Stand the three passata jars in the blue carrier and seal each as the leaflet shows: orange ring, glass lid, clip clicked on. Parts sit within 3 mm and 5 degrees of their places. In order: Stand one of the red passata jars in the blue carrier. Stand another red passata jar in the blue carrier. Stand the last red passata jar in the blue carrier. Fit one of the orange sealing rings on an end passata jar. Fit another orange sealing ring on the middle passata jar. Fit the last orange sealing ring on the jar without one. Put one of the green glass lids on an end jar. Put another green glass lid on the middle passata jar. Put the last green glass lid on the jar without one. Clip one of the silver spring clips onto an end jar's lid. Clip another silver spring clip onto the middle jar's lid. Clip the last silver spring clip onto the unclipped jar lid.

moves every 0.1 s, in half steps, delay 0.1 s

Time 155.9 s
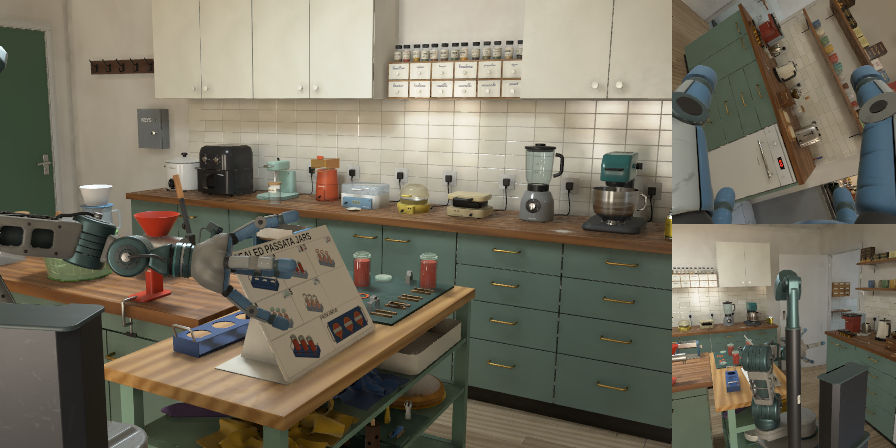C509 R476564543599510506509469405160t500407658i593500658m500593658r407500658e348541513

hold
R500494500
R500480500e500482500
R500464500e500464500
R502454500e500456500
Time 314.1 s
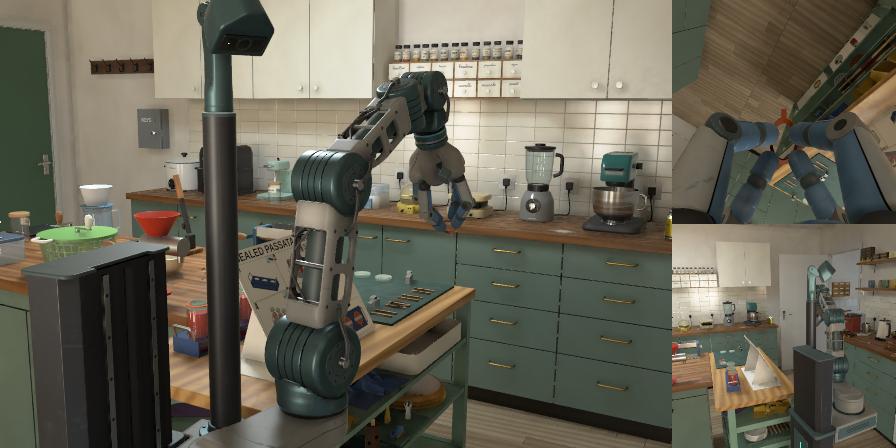C509 R552548581525593529428498569021t500480657i520500656m500520656r479500656e496523515

R500500500 B484501469
B488501474
B492501481
R500500500 B495501489
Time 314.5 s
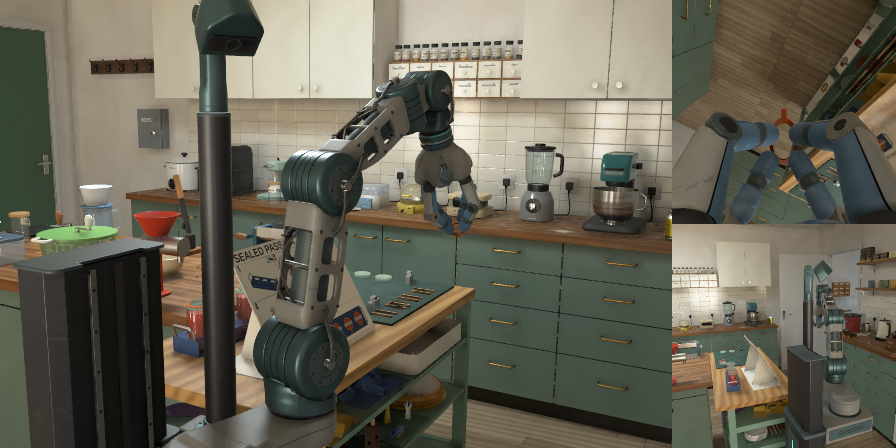C509 R555548575527593526434498575021t500480657i520500656m500520656r479500656e493523513

B497501495
R498500502 B495501499
B488501499
B479501500
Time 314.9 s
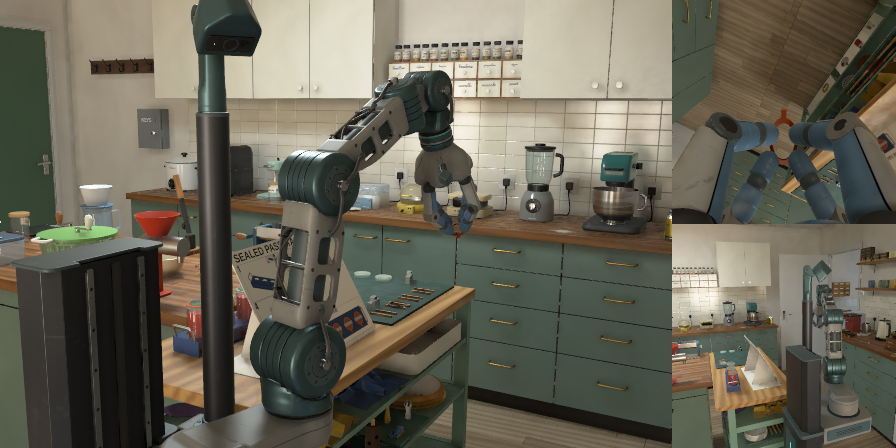C509 R554548574527593526436498576021t500480657i520500656m500520656r479500656e491523514

B472501503
B465500507
B459500507
B453500506
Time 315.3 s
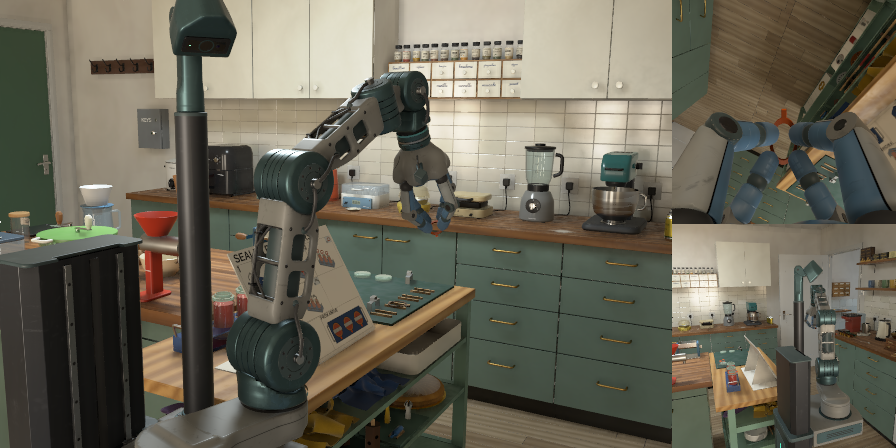C509 R543548581527593526436498577021t500480657i520500656m500520656r479500656e481523519

B447500505
B443500505
B439499505
B435499505
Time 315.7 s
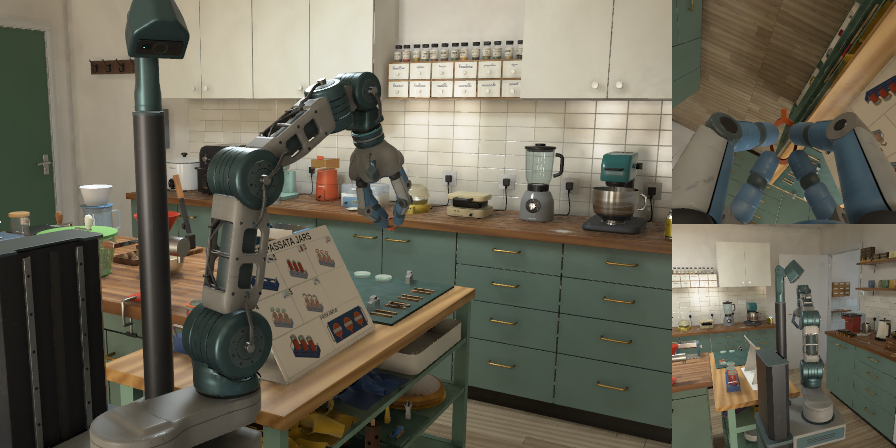C509 R522548594528593526436498577021t500480657i520500656m500520656r479500656e461523531

B432499503
B431499503
B431499502
B431499501
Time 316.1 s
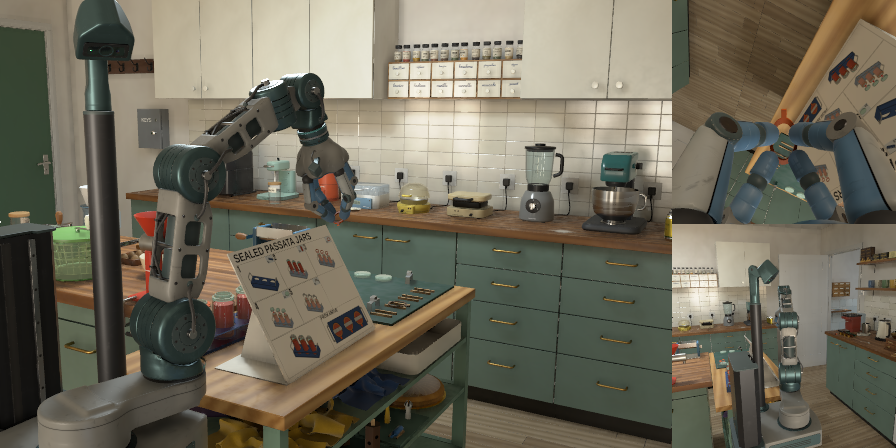C509 R495548610527593526435498576021t500480657i520500656m500520656r479500656e435523547

B431499501
B433499500
B436499499
B439499499
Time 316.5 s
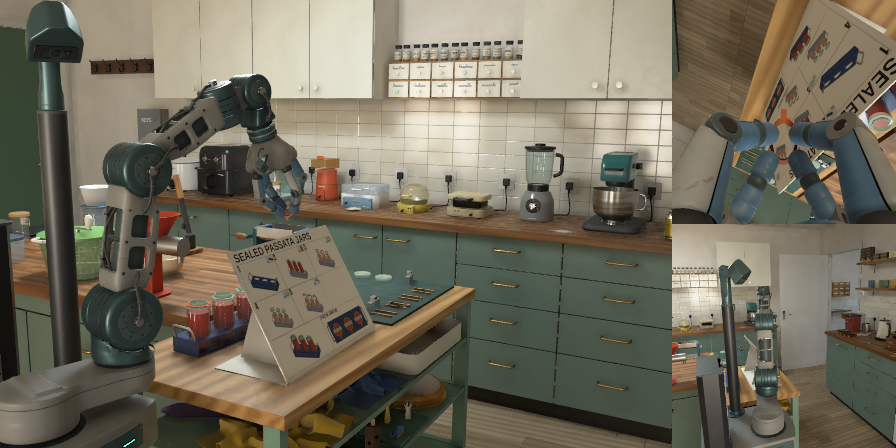C509 R469548626527593526435498576021t500480657i520500656m500520656r479500656e409523563

B443499498
B448499498
B454499498
B460499498
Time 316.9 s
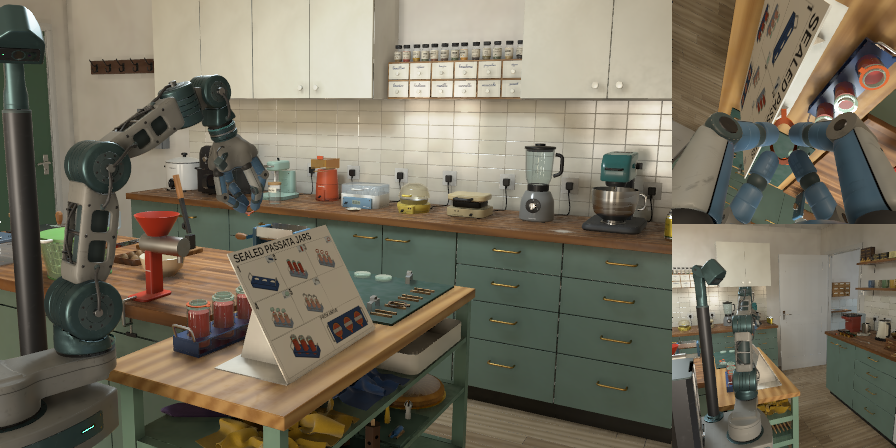C509 R447548639527593526435498576021t500480657i520500656m500520656r479500656e387523576

B466499497
B473500497
B480500498
B488499500
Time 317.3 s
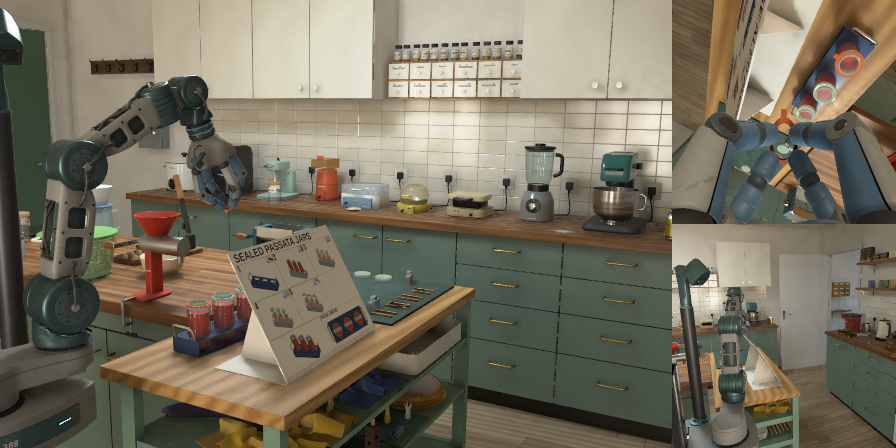C509 R436548645528593526435498576021t500480657i520500656m500520656r479500656e373523584

hold
hold
hold
hold
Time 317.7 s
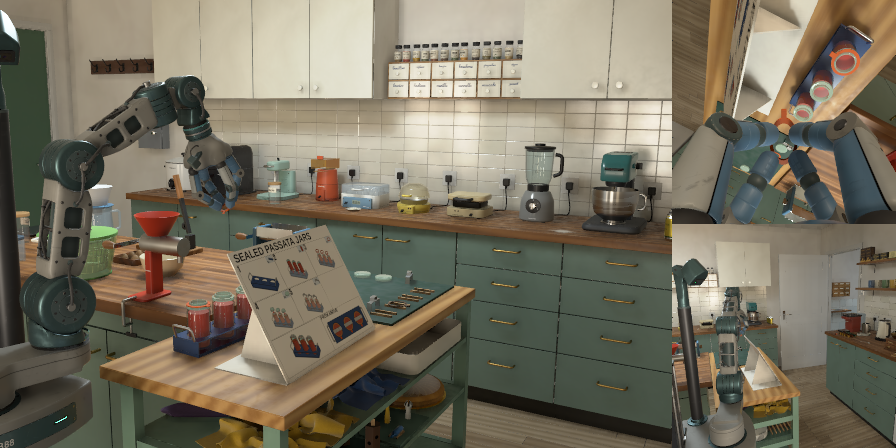C509 R434548646527593526436498576021t500480657i520500656m500520656r479500656e371523585

hold
hold
hold
R500508502498496502500 B500500500
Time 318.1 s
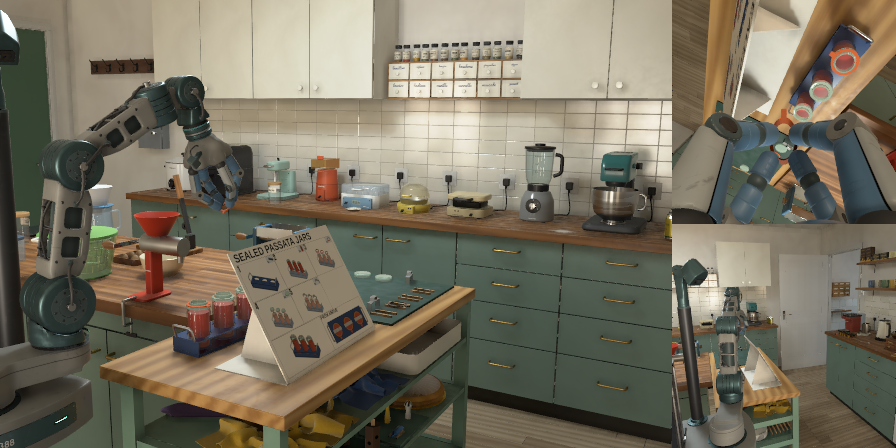C509 R434548646527593526435498576021t500480657i520500656m500520656r479500656e371523585

R499520506493492503500
R497540512489484504500
R496558520484474507500
R495576523482466506500
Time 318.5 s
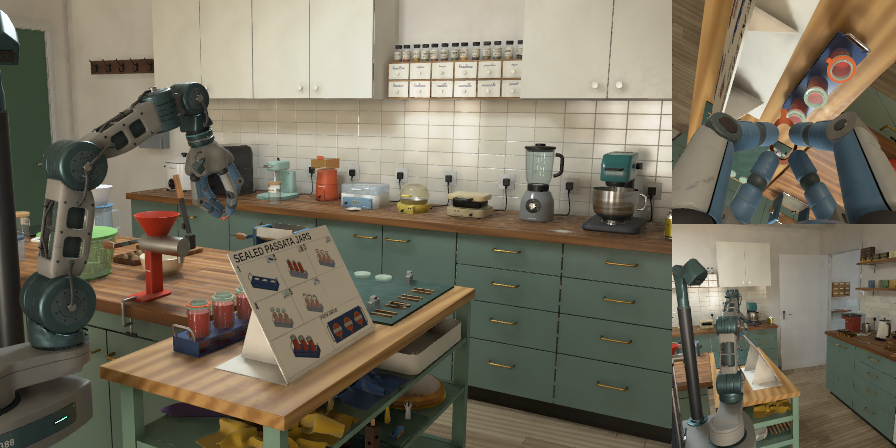C509 R433554648523595522429501570021t500480657i520500656m500520656r479500656e372523586

R497590526482460506500
R492594529485454503500
R495596525488452499500
R493596525488450497500
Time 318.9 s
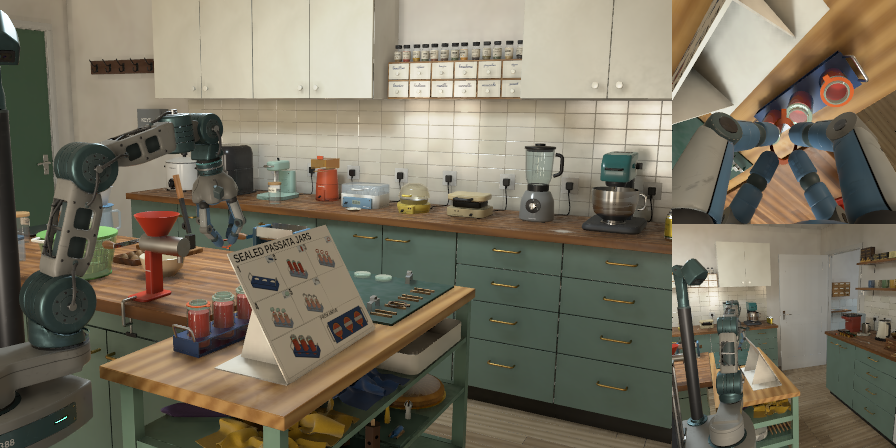C509 R432574653513598516410505544021t500480657i520500656m500520656r479500656e376524591

R492590527488448497500
R494582529486446499500e510514541
R493570533485446503500e518520549
R491550533482454506500
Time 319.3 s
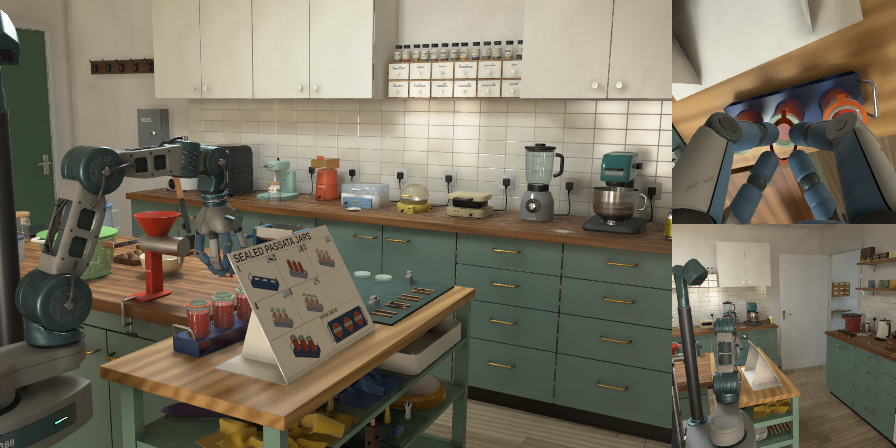C509 R431593659508599510400507506021t500480657i520500656m500520656r479500656e376526598

R494534527484464509500
R496524520488478508500
R496520511493488505500
R497512505
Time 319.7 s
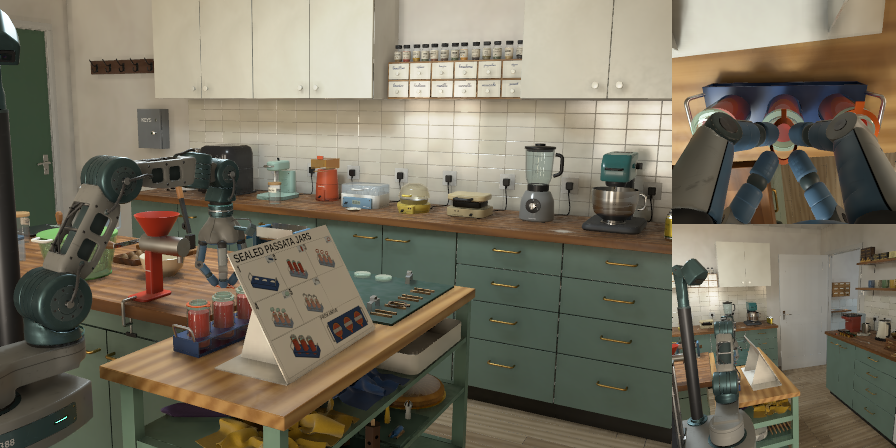C509 R430600664500600501402500482021t500480657i520500656m500520656r479500656e382532608

hold
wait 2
R500502498
R502506498
R502510498
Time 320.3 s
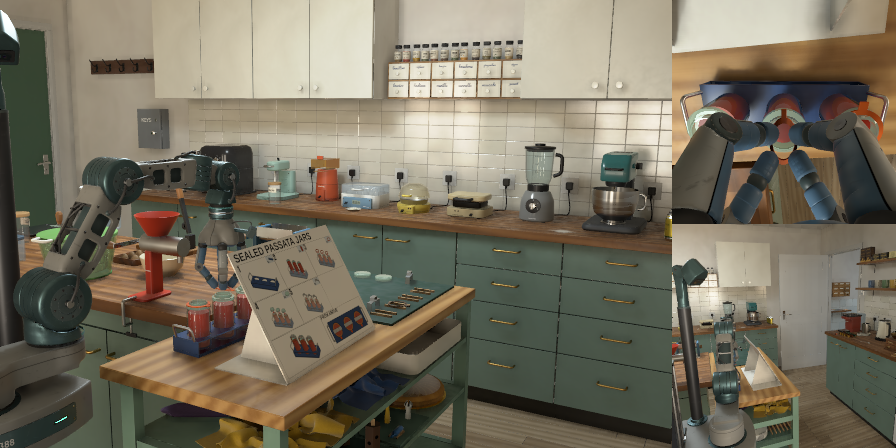C509 R429601665500600500402500481021t500480657i520500656m500520656r479500656e383533609

R500514500
R500510500
R500506500
hold
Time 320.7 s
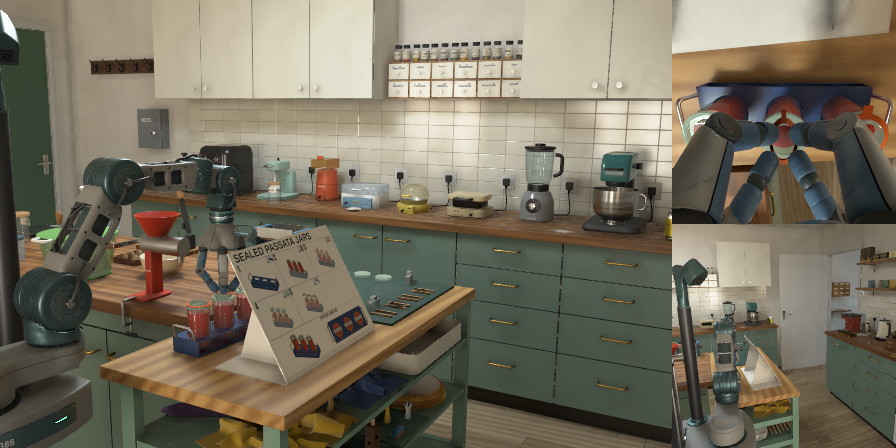C509 R430604665500600500402500481021t500480657i520500656m500520656r479500656e383533609

Rm500497498
Rt500500499i499500499m500499499r501500499
Rt500497500i503500500m500503500r498500500
Rt500494501i506500501m500506501r495500501
Rr495500502
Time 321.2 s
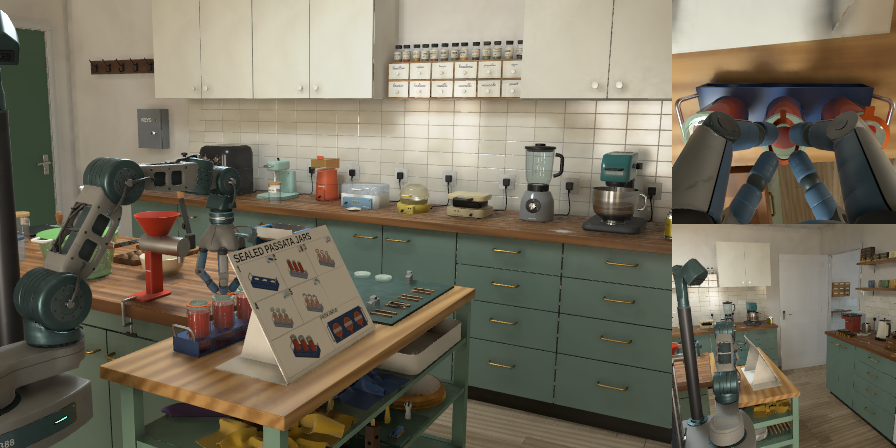C509 R430604665500600500402500481023t500479656i521500656m500521656r478500656e383533609

hold
R500502498t500496501i502500501m500502501
Rt500497501r498500501
Rt500496500i504500500m500504500r496500500
